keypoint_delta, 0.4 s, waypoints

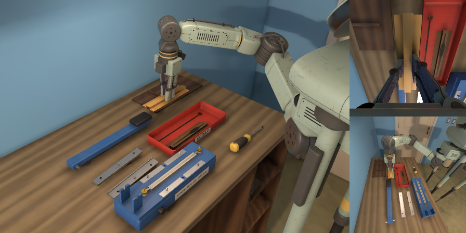R -2 673 1107, 0 100 1, 76 1 -65, 19. Base. Camera 793, 2 57 82, 100 -4 0

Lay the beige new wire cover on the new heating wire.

R512500355504499495497499501 B500500500
